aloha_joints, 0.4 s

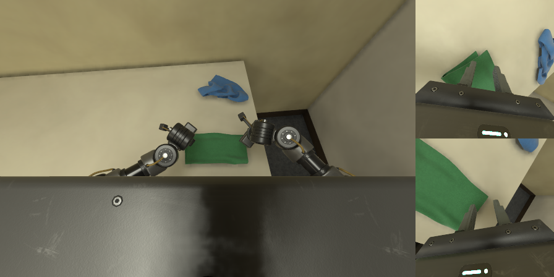R joints 11 24 -37 103 -38 -72 27, 460 -178 260, 42 3 -91, 72 -62 31, 39. L joints 13 15 -59 100 25 -82 87, 448 96 261, 42 3 -91, 72 -62 32, 39. Torso joints 944. Base. Head 0 66. Camera 110 0 996, 41 0 -91, 0 -100 0
[0.233, 0.258, -1.035, 1.739, 0.439, -1.428, 1.525, 0.35, 0.186, 0.414, -0.645, 1.792, -0.655, -1.255, 0.466, 0.35, 0.944, 0.000, 0.000, 0.000, 0.000, 1.151]

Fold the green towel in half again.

[0.252, 0.223, -0.981, 1.652, 0.264, -1.385, 1.344, 0.35, 0.173, 0.365, -0.631, 1.729, -0.486, -1.243, 0.571, 0.35, 0.944, 0.000, 0.000, 0.000, 0.001, 1.150]
